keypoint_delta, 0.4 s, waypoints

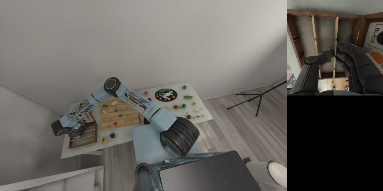R -582 949 199, -3 99 10, -23 -10 97, 0, tips 0 -11 175, 30 10 177, 0 10 178, -30 10 178. Base. Head -12 57. Camera 987, 0 84 54, 100 0 0

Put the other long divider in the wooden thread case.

R500510500t500529483i500485493m500484493r500484493 B500500500
